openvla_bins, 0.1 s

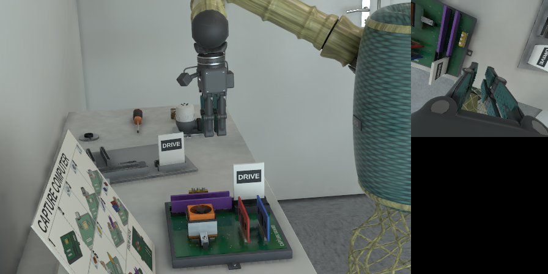R 20 -24 1520, 4 95 31, -19 -29 94, 19. Camera 626, -3 -95 -31

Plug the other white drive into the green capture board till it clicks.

116 123 145 129 124 127 44
